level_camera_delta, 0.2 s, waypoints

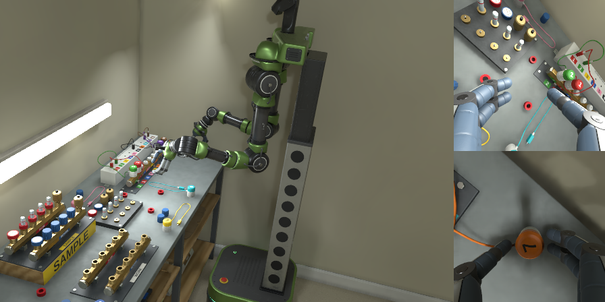R -70 1074 2379, -11 98 18, 86 0 52, 49, tips 0 -34 145, 12 32 147, -12 33 147. L -233 916 1766, -56 82 14, -33 -37 87, 50, tips 0 34 146, 12 -33 146, -12 -33 147. Base. Camera 1119, 4 41 91, 99 -10 0

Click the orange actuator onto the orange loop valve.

R500503500500500500477t500512500i500487500m500488500 L500500501t500500500i500500500m500500500 B500500500
